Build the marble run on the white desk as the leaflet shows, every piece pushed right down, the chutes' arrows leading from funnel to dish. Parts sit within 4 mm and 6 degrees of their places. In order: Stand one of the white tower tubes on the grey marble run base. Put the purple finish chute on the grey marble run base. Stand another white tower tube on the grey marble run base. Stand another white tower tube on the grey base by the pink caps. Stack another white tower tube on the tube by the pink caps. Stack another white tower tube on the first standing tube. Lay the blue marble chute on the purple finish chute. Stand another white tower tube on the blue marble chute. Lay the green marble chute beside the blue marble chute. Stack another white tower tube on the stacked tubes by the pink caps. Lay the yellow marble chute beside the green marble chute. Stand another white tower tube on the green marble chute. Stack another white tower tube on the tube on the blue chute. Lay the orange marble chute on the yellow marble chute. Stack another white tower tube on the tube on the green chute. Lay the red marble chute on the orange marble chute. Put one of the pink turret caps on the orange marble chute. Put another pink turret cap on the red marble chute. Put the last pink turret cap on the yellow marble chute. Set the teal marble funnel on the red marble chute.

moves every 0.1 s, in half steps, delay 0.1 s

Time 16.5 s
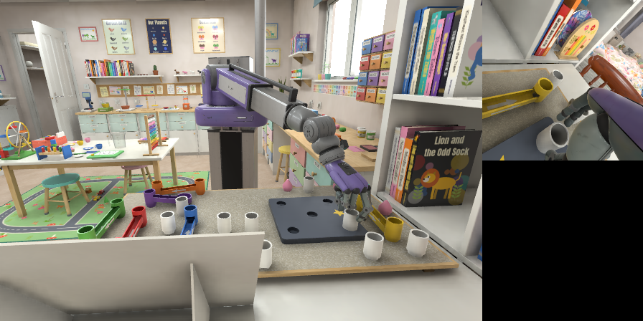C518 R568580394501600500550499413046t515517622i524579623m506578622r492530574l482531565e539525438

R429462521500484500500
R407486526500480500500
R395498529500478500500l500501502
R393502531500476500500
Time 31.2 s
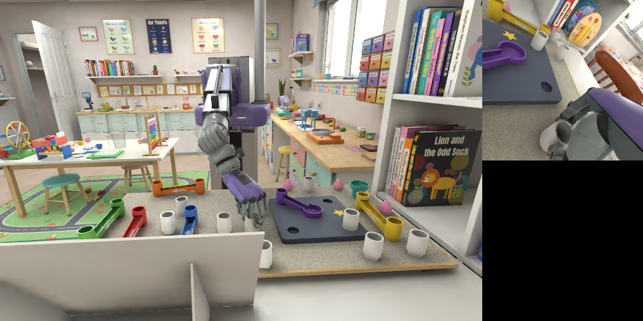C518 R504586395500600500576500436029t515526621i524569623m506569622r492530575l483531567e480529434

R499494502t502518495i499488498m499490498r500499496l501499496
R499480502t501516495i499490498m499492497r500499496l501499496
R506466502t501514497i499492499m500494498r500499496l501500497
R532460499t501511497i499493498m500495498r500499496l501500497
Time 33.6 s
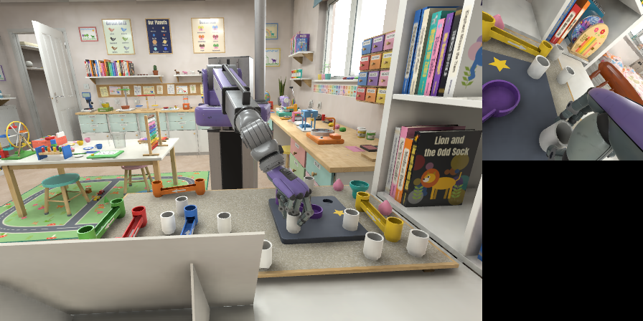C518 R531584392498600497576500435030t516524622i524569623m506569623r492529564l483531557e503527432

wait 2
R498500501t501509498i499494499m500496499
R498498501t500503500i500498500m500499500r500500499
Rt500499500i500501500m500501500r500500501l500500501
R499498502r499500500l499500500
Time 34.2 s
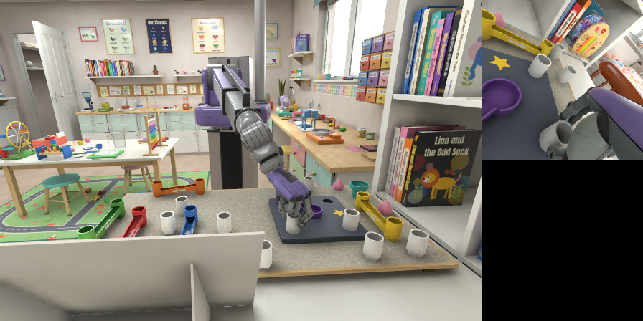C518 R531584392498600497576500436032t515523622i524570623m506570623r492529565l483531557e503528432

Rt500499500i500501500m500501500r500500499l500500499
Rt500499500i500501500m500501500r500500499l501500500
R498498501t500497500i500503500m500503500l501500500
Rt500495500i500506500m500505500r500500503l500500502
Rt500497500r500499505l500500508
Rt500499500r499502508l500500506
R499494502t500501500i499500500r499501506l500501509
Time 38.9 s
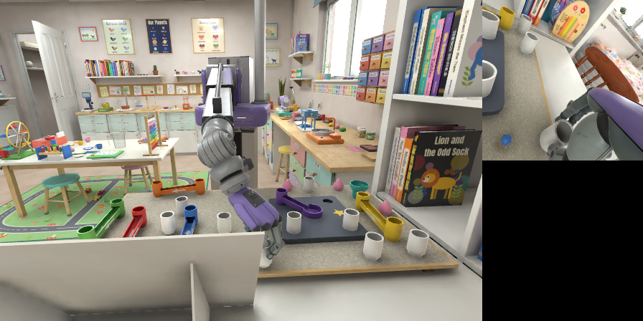C518 R510583364500600500577500436029t515526621i524570623m506570623r492529570l484530561e484529404

R521430527498490499500t501515496i499492499m500492498r500499496
R540434547500484500500t501514496i499493499r500499496l500501499
R554448564500480500500m500493498r500500496l500501499
R563462575500476500500t501513497i499493499l500501499
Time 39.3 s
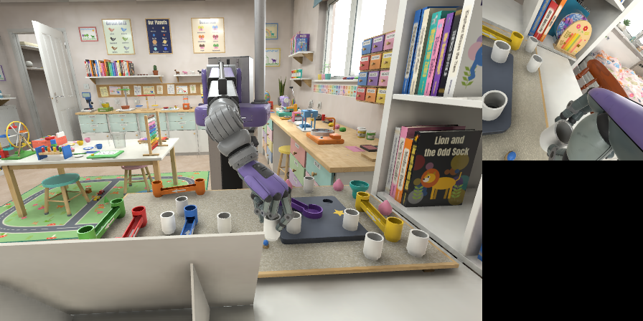C518 R516571371500600500582500442029t515525622i524570623m506570623r492528567l483530558e488518408

R566476580501474498500t501512497i499494499m500494498r500500497l500501499
R566486580502476499500t501511497r500500497
R567494583502476499500t501510497i499495499
R565500582500476500500m500495498
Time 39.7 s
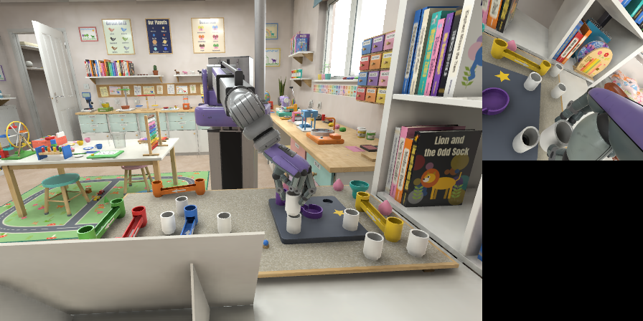C518 R530566388500600500591500458030t515525622i524570623m506570623r492528564l483531556e498513420

R565504584500476500500t501511497
R563508583502476499500t501513496i500494499m500494498
R565514584502476499500t501516496i499492499m500492498
R565514582501478498500t501517495
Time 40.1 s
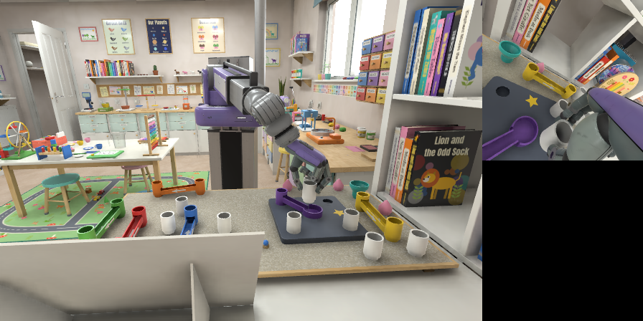C518 R545568406500600500597500475029t515525621i524570623m506570623r492528564l483531556e509514432

R565514582501478498500m500491497
R563512582502478499500t501515496
R562512579502478499500t501513496i499493498m499492497
R551520565500482500500t501512497m499493498
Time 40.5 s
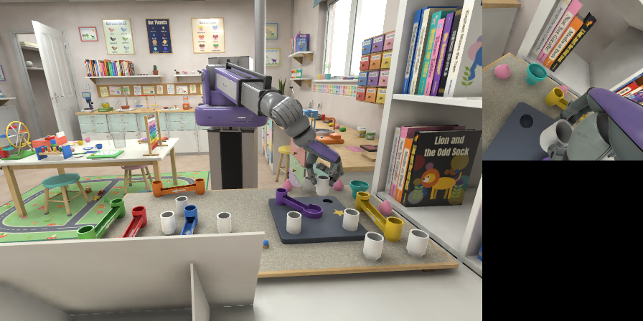C518 R559571423500600500600500491029t515526622i524570623m506570623r492528564l483531556e520516443

R538532549500486500500t501511497i499494499
R519534527501492498500t502514496i499493499m500493498
R505528510t502517495i499491499m500491498
R499514502m500491497
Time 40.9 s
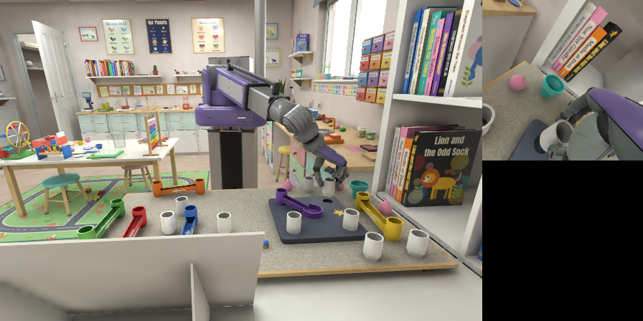C518 R566578431500600500600500500029t515525622i524570623m506570623r492528564l483531556e528521450

hold
Rt501515496i499492499
Rt501514497i499493499m500493498
R498498501t501512497i499494499m500494498
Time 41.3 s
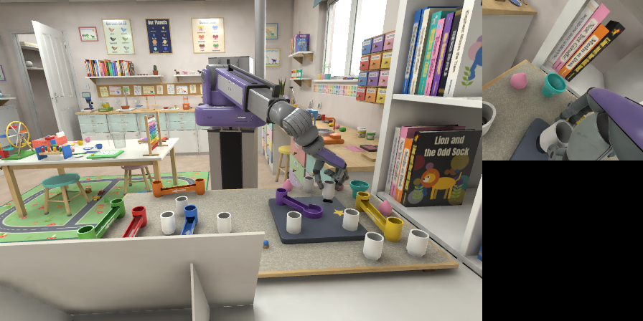C518 R566579431500600500600500500029t515525622i524569623m506569623r492528564l483531556e528523450

R498504501t501511497i499495499
R498510501501500498500t500510498m500495499
R498512499t500509498i500496499m500496499
R498510499l501500501
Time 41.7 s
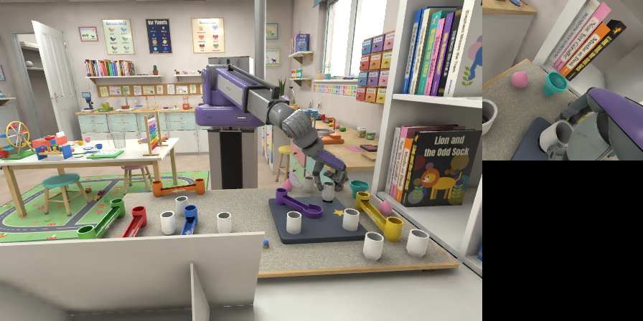C518 R566581432501600500600499500030t515525622i524569623m506570623r492528564l483531556e527524450

R499512502t501509498
R499512502t501510497m500495498
R498512501t501512497i499495499m500494498
R498510501
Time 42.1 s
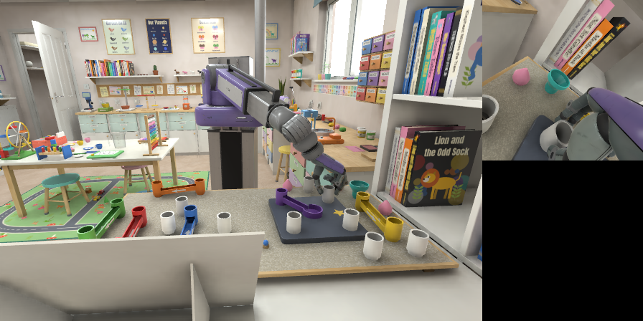C518 R566584431501600501600499500030t515525622i524570623m506570623r492528564l483531556e527528450

Rt501514496i499493499m500493498
Rt502515496i499492499m500492498
Rt502516495m500491497
hold
Rt501511497i499494499m500494498
R499498502t500504500i500498500m500498500r500500499
R498496501t500499500i500501500m500501500r500500501l500500501
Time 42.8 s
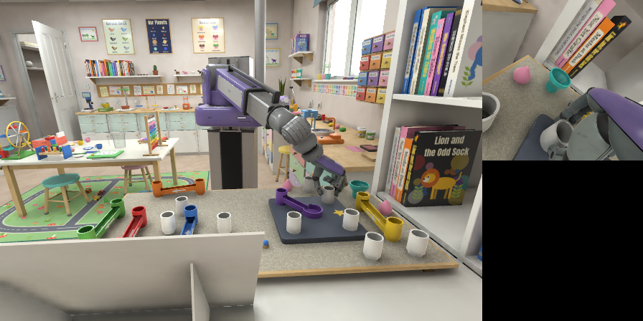C518 R566584431501600500600499499029t515525622i524569623m506570623r492528564l483531556e527528450

R498496501r499500500l499500500
Rt500499500i500501500m500501500r500500499l500500499
Ri500501500m500501500r500500499l501500500
Rt500497500i500503500m500503500l501500500
Rt500496500i500505500m500505500r500500503l500499504
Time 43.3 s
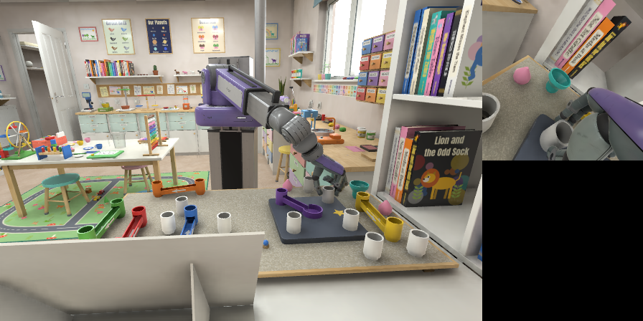C518 R566584432501600501600499500033t514523622i525571623m506572623r492528564l483531556e527528450

Rm500504500r499501506l500500504
Ri499502500l500501507
R500496500t501500500m501500500r499502509l500500508
R500482500t501497500i499503500m501503500l500501509
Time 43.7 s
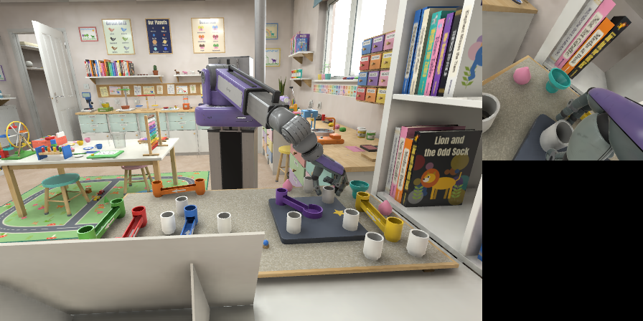C518 R566584432501600501600499500041t514520622i524576623m506576623r492529569l483531560e527528450

R497466503t501496500i500504500m500504500r500502506
R494450513500498500500t500496500l500501505
R490442526500496500500
R482454553500490500500l500501502
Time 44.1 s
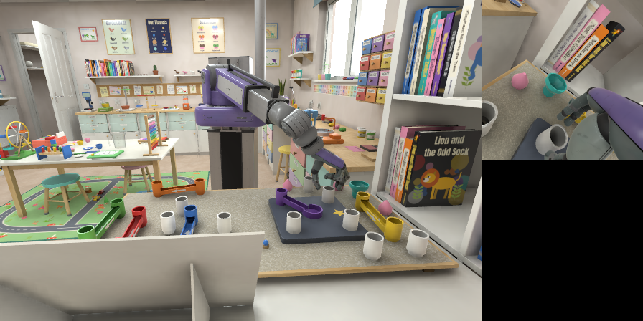C518 R566578432501600500600499500048t515516622i524579623m506580623r491531578l482532569e527522451

R473474576500484500500
R470488587500482500500
R470500587499484502500
R477516570499486502500
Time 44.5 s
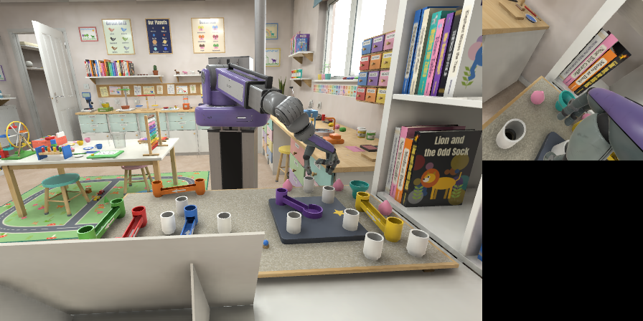C518 R561571446501600500600499510050t515515622i524580623m506580623r492532578l482532570e522516462

R483528549502490501500
R491530524
R495526509
R498514501
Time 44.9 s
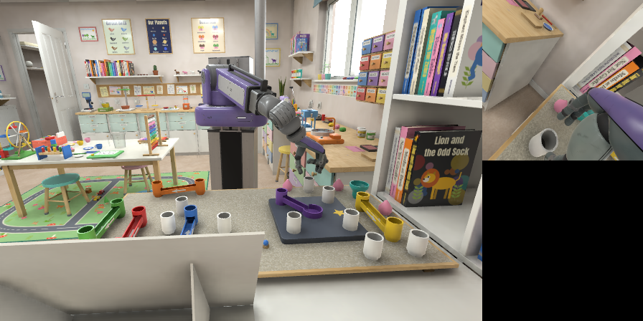C518 R558577458500600500599500517050t515515622i524580623m506580623r492532578l482532570e520521471

hold
hold
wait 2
R498500499
hold
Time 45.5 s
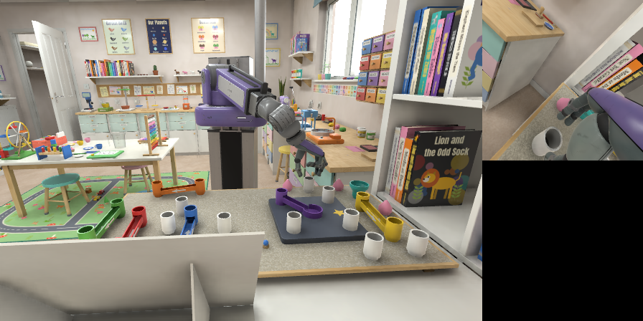C518 R557578458500600500599500517050t515515622i524580623m506580623r492532578l482532570e520522471

hold
hold
R498510499
R498522499t500502500i500501500m500498500
R498528499t500503500i500498500m500496500
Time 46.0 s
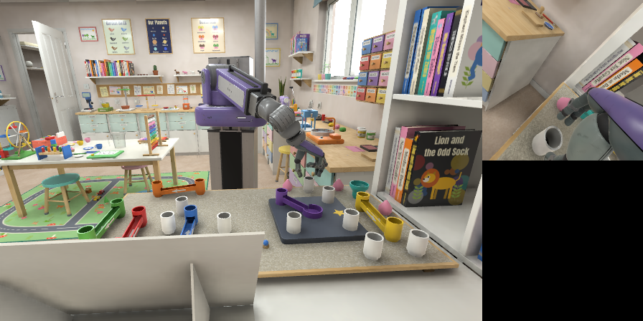C518 R557580457500600500599500517050t515515622i524580623m506580623r492532578l482532570e520524470

R499528502t500505500i500496500m500495500
R499522502t500507500i500492500m500495500
R498512501t500509500i500493500m500495500
R498504501i500492500m500495500
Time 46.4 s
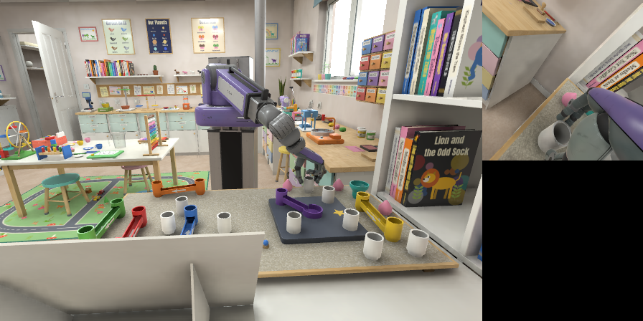C518 R558586457500600500599500517038t515521622i524574623m506574623r492532578l482532570e520528470

Rt500503500m500495500
Rt500503499i500495499m500498499
Rt501513496i499492498m500494498r500499496l501500498
Rt502521493i498489498m500492497l501499496
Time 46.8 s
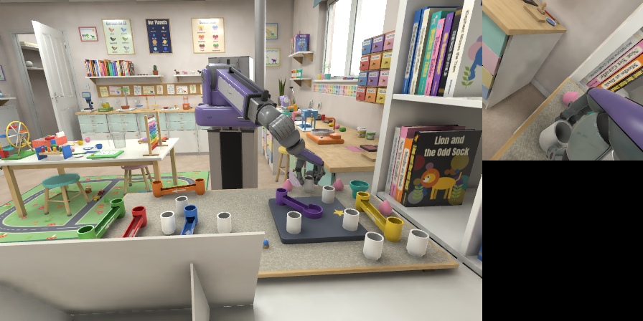C518 R557586457500600500599500517031t515524622i524570623m506570623r492532578l482532570e520528470

Rt502518494i499490498m500493498r500499496l502499496
Rt502518494i499488498m500492497r500499496l502499496
Rt502517495r500499496l502500496
R498496499t502516496i498489498m500492498r500499496l501499496
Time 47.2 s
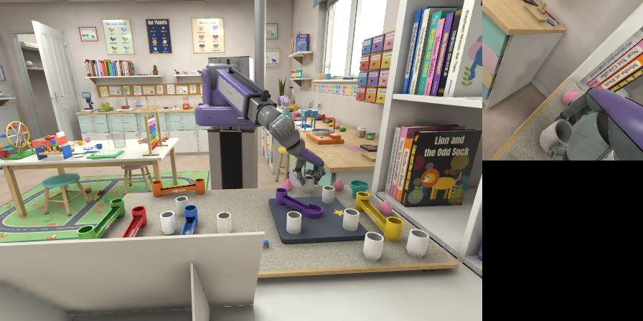C518 R557586457500600500599500517029t515526621i524570623m506570622r492531574l483531566e520528470

R498484499t502515495m500493498r500499496l501499496
R501468498t503514496i498491499m500494499r500499496l500499496
R505452485500506500500t503513496m500495498r500499496
R510444466500514500500t502512497i499492499m500495499r500499496
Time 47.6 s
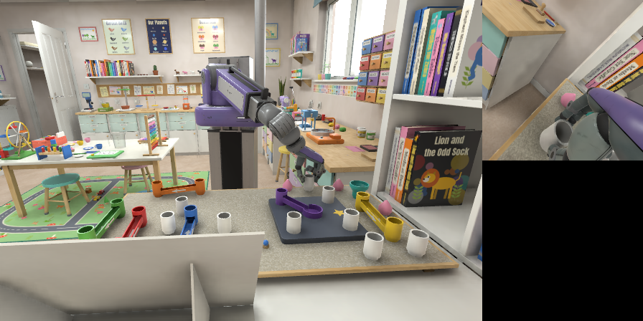C518 R558583457500600500599500517029t515525622i524570623m506569623r492529570l484530560e520525470

R515442448500520500500t501510497m500496499r500500496l500501499
R519446437500524500500t501509498i499493499m500498500r500500496l501501499
R524450428498528499500t501507498i499494498
R525458424498530499500i499495499
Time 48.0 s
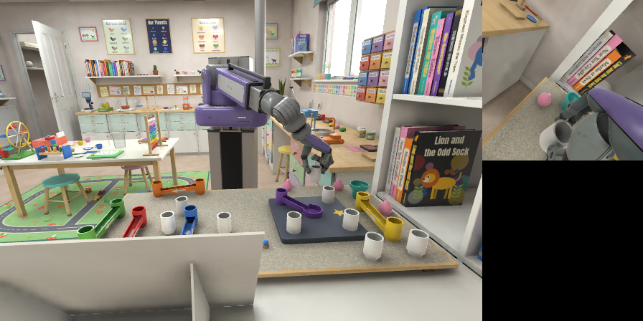C518 R561571447500600501600500503030t515525622i524569624m506569623r492529566l483531558e522516464

R522474433498526499500t501506499m500499499r499501499l500500502
R515490448498520499500t501510498i499494499m500497499
R508506473499512498500t501513497i499492499m500495499r500501498
R501516490t501514496m500495498l501500500
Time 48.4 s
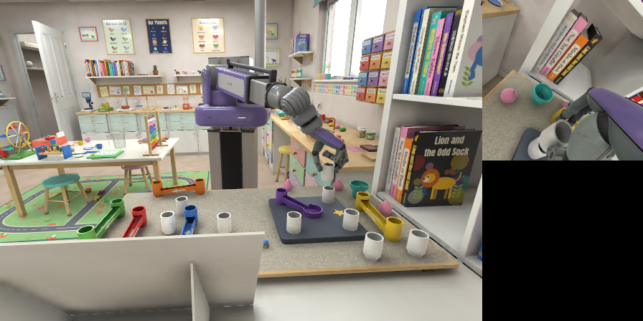C518 R566565433500600500599500485030t515524622i524570623m506570623r492529566l483531558e527511455

R498514499i499491498m500494498r500500497
Rt502512497m500495498
Rt502511497m500496499
Rt502512497
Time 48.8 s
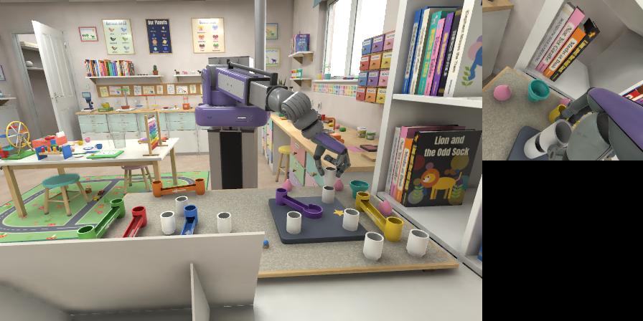C518 R566568431501600500598499483029t515525622i524569623m506569623r492529565l483531557e527514455

Rt502515496i498491499m500494499
R499504502t502516495i498490498m500494498
R499510502502500501500
R499512502t501514496i499490498
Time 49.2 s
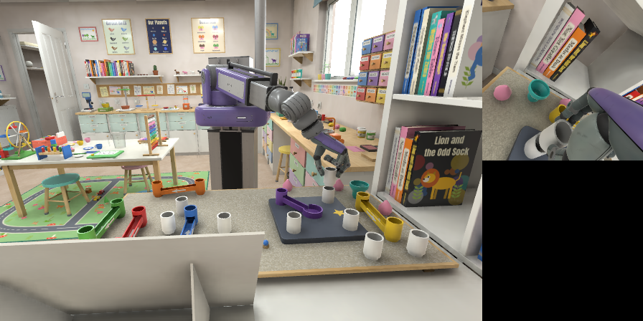C518 R566569431501600500598499483029t515525622i524570623m506569623r492529564l483531557e527514455

R498512501t501513497i499491499m500495499
R498510501
R498510499
R500512500t502512497m500496499
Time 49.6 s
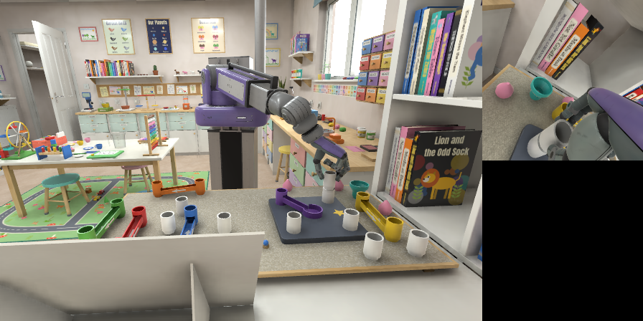C518 R566572431500600501598500483029t515525622i524569623m506569623r492529564l483531557e527517454

R499512502t501509498i499493499m500497499
Rt501507498i499494499m500498499
R498504501t501506499i499495499m500499500r499500500l500500502
Rr499500501l500500504
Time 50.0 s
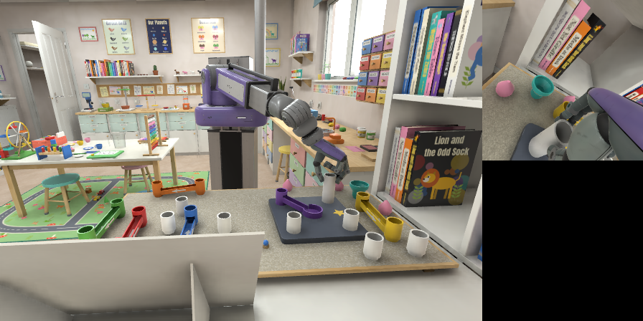C518 R566573431500600501598500483030t515524622i524569623m506569623r492529565l483531557e527518454

Rt502509498r500500502
Rt501508498m500498499r500501500l501500502
R498498501t500502500i500498500m500499500r500500499l500500499
R498496501t500499500i500501500m500501500r500500498l500500498
Rt500499500
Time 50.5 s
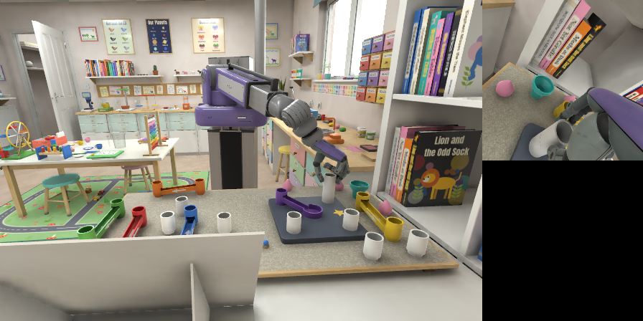C518 R566573431500600501598500483031t515524622i524570623m506570623r492530567l482530559e527518454

Rt500499500i500501500m500501500
Rt500499500i500501500m500501500
Rt500497500i500503500m500503500
Rt500495500i500506500m500505500r500500503l501500503
Rt500496500l501499505
Rt500499500i500503500r500499506l500501508
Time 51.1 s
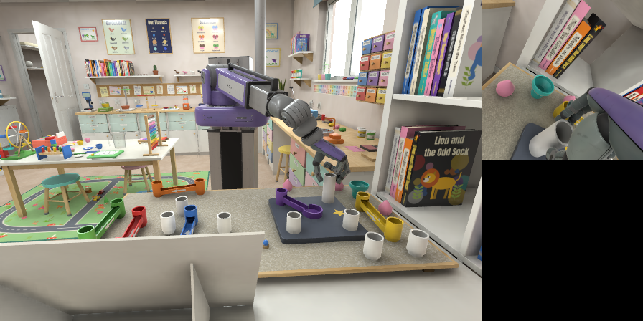C518 R566573431500600501598500483040t515519622i524575623m506575623r492529567l483530559e527518454

R500494500t500501500i500499500m500499500r499500506l500501505
R499480502t500498500i500502500m500502500r499500505l500501504
R498462499t500496500i500503500m500504500l500501502
R498442493r500501503l500501502
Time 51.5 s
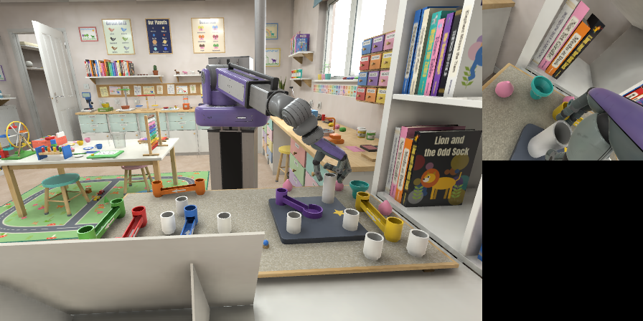C518 R566572431500600501598500483042t515519622i524576623m506576623r492529574l482531565e527517454

R500432479500504500500l500501502
R503446449500510500500r500501502l500501502
R506472418500514500500r500501502l500501504
R507496400500516500500
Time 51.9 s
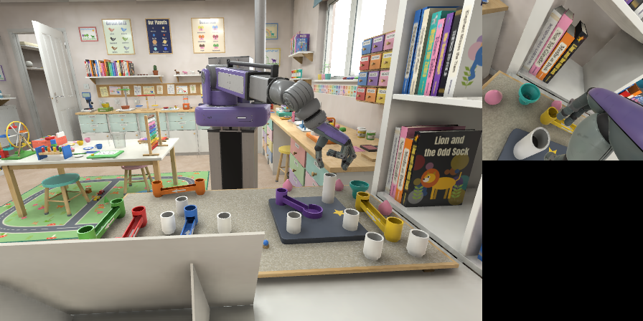C518 R567560426500600500598500479049t515515622i524579623m506580623r491530577l482532567e528507450

R507514400500516500500r500501501
R507524400498516499500
R507526398498518499500
R507526400498518499500
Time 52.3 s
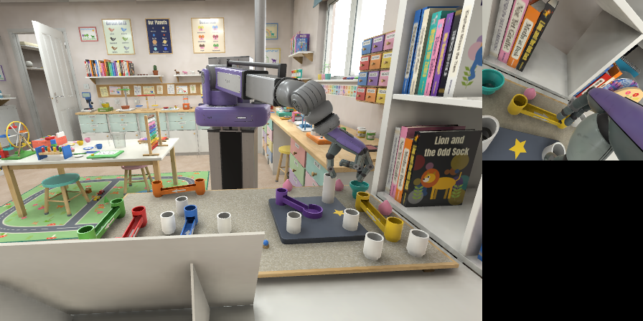C518 R569562404500600501595500468050t514515622i524579623m506580623r491531579l482532570e531509432

R506526402498518499500
R505528399498518501500
R505530406498516501500
R505536426496512499500
